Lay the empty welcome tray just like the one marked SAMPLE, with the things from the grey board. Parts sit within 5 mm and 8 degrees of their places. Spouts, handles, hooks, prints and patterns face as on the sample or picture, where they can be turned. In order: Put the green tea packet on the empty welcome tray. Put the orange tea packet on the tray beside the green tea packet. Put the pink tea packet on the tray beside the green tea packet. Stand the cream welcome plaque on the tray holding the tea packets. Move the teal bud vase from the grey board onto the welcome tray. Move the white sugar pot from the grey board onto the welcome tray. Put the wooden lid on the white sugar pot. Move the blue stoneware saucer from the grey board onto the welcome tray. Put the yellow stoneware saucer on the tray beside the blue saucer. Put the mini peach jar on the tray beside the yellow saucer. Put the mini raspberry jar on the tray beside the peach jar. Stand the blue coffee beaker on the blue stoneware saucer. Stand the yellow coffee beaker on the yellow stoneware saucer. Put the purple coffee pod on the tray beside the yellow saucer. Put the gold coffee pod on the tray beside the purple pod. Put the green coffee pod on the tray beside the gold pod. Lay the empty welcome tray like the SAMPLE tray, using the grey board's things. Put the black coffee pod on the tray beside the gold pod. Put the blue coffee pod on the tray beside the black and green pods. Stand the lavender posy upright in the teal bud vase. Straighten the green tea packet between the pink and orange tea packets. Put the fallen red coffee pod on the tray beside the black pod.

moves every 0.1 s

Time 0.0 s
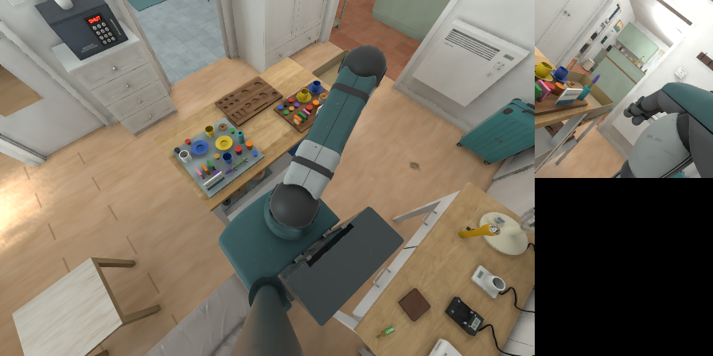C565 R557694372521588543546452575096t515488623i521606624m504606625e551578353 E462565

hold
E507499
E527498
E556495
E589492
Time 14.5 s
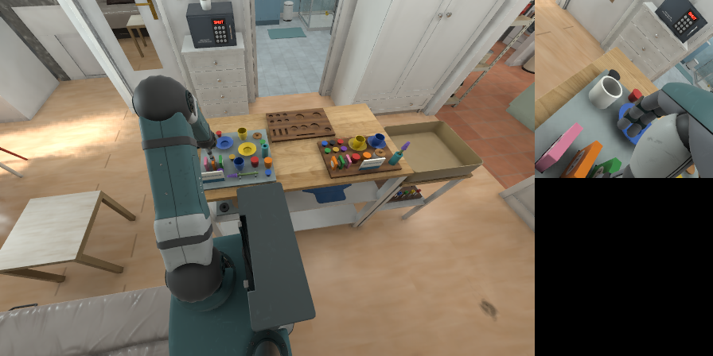C555 R430682412500600502482498598058t515511624i521583625m504584625e448558332 E400556

R504504500500501500500
R509509499
R513515499500502500500
R515518499500503500500
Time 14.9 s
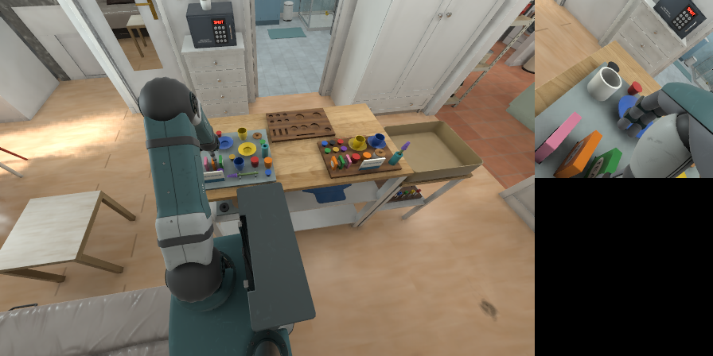C555 R434686411500600502485498599058t515511624i521583625m504584625e449560334 E400556

R514519499500503500500
R510518499
R505516500
R502514500
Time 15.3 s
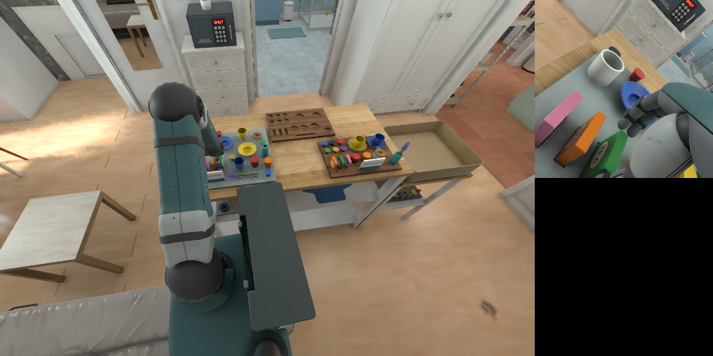C555 R437693411500600502487498599058t515511624i521583625m504584625e451565337 E400556

R501509500
hold
hold
Rt500506500i500495500m500495500
hold
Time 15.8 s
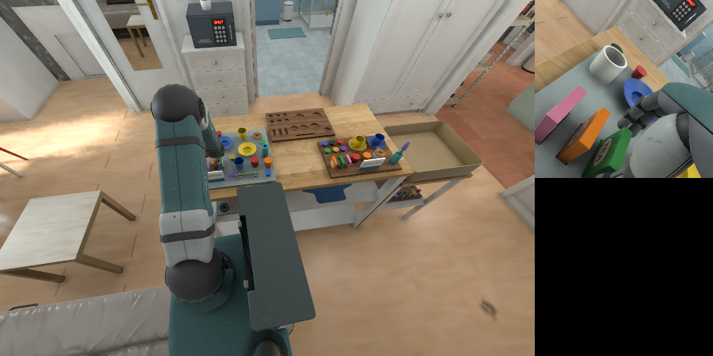C555 R438695411500600502487498599056t515511624i521582625m504583625e451566339 E400556

Ri500495500
Rt500499500i500499500m500495500
Rt500499500
Rm500501500
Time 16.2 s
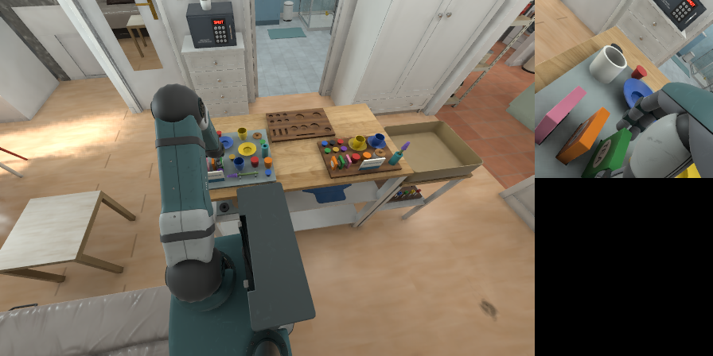C555 R438695411500600502487498599050t515513624i521579625m504577625e451566339 E400556

Rt500503500i500498500m500501500
hold
hold
R500491500i500498500
R500482503t501503500m500499500
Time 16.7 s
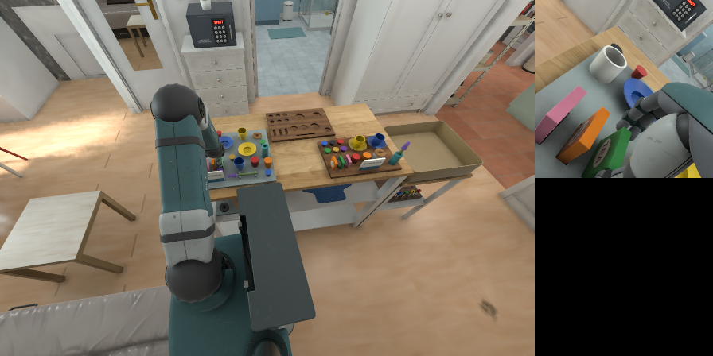C555 R438694411500600502487498599049t515514624i521579625m504578625e451566338 E400556

R499474515500501500500
R498472529
R497475544i500497500
R496480553500501500500
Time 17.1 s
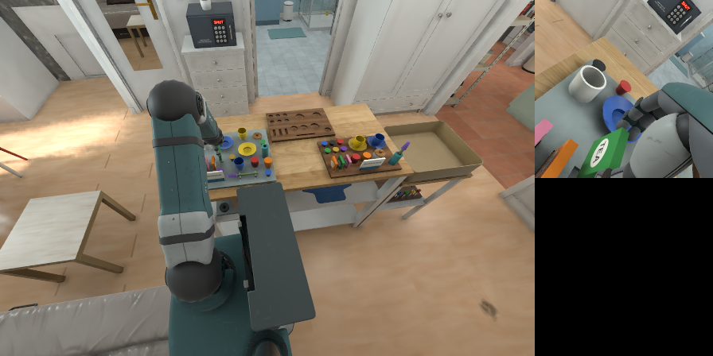C555 R437684419500600502487498599048t515515625i521579626m504577625e451564337 E400556

R496483558
R496483558500501500500
R497484556500501500500
R497485552
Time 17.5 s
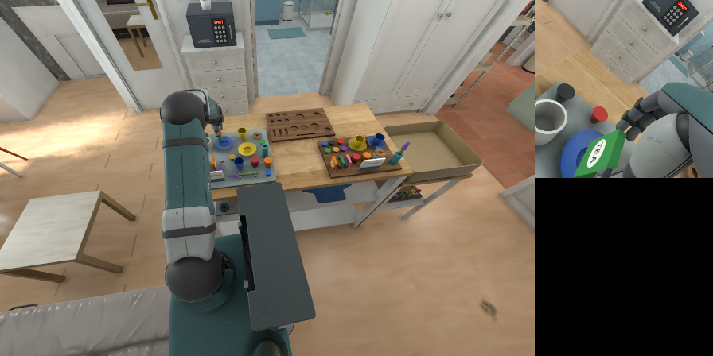C555 R435677445500600500489500599048t515515625i521578626m504577625e451575344 E400556

R497489541
R498492528
R499496514
R500498505
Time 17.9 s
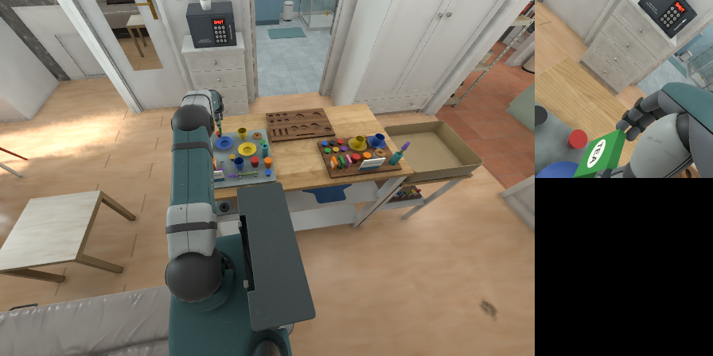C555 R435673457500600500489500599048t515515625i521578626m504577625e451585348 E400556

hold
hold
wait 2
R499499500
hold
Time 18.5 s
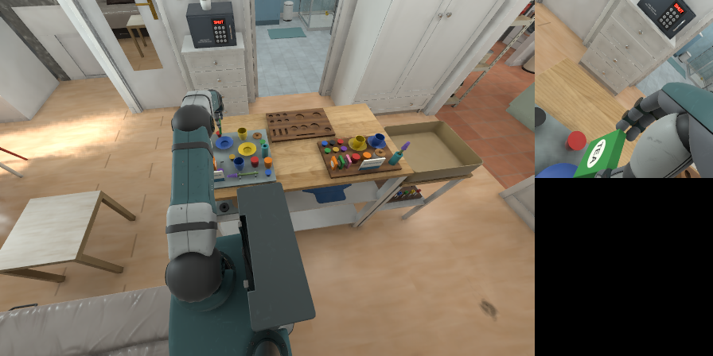C555 R434673458500600501489499599048t515515625i521578626m504577625e451585348 E400556

hold
R500500500
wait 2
B496500501
B486500501
B470500500
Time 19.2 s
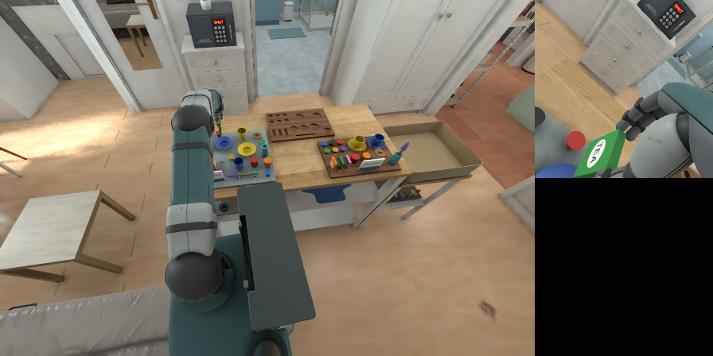C555 R435673458500600501489499599048t515515625i521578626m504577625e452585349 E400556

Rt499503500 B455500500
B445500500
B440500500
B440500500
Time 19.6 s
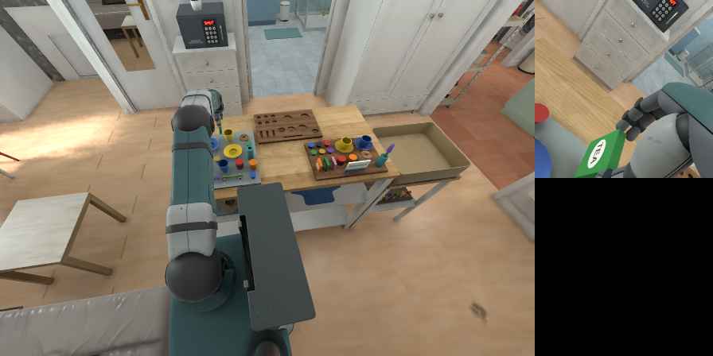C555 R435673458500600501489499599048t514515625i521578626m504577625e451585349 E400556

B446500500
B457500500
B472500500
B487500500
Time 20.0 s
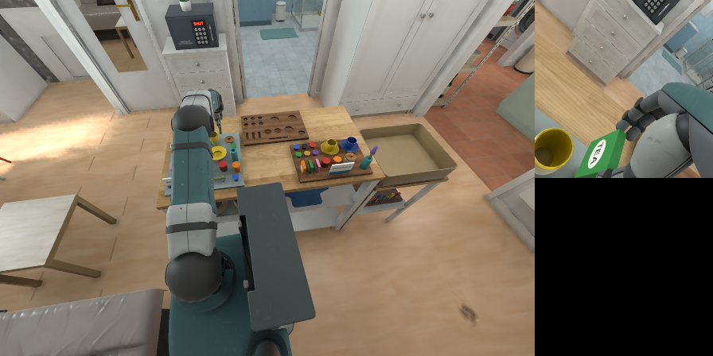C555 R434673458500600501489499599048t514515625i521578626m504577625e450585348 E400556

hold
hold
hold
Rt501502499
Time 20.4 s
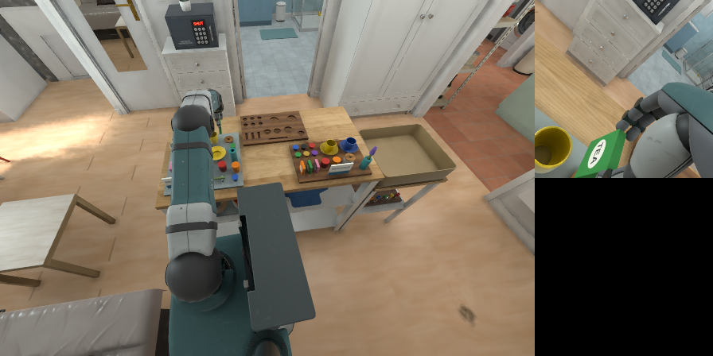C555 R434673458500600501489499599048t514515625i521578626m504577625e451585349 E400556

hold
hold
hold
R500500500
hold
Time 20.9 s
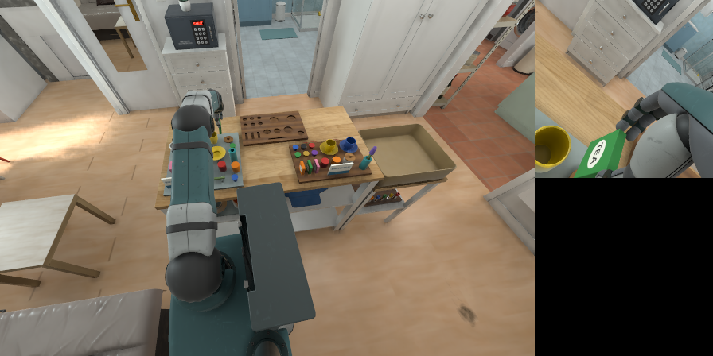C555 R434673458500600501489499599048t515515624i521578626m504577625e451585349 E400556

hold
R500493500
R502487500
R509488501
R518496503500501499500
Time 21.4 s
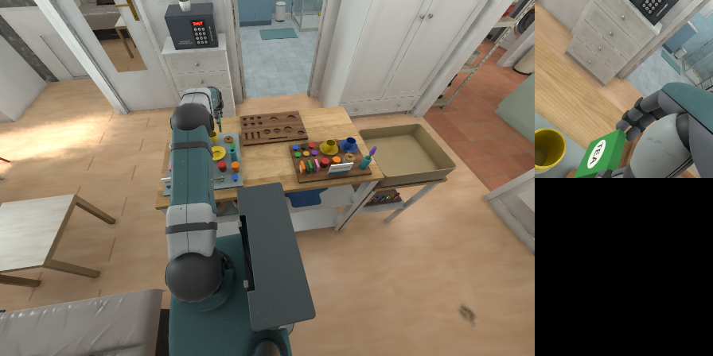C555 R436670458500600501489499599048t515515624i521578626m504577625e451583348 E400556

R530506505500501498500
R540514507501501497500
R546518508501501496500
R548519508501502496500
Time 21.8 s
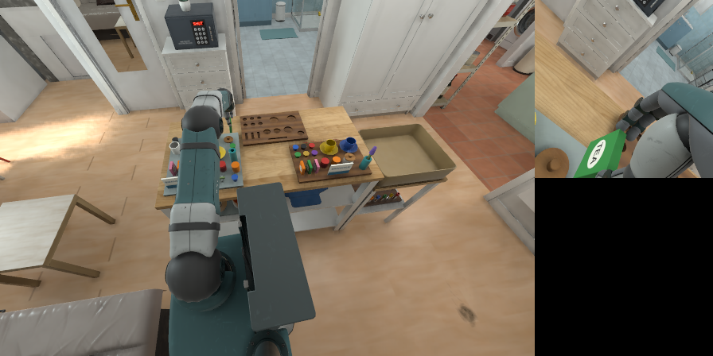C555 R450674461504600502491498600048t515515624i521578626m504577625e457587350 E400556

R549520508501502496500
R548519508501502496500
R543516507500501496500
R535514506500501497500
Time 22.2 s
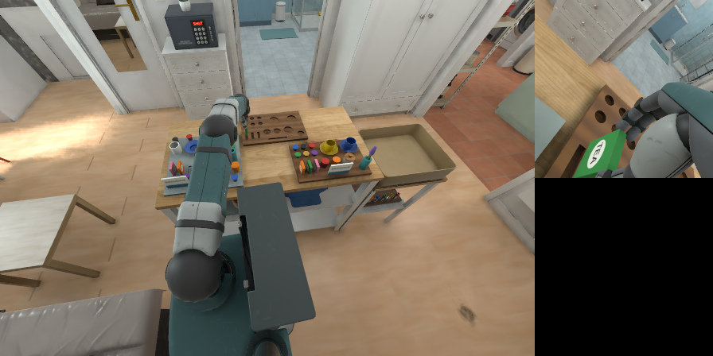C555 R469682464510599502493499600048t515515624i521578626m504577625e465596352 E400556

R521512504
R510510502
R503506500
hold
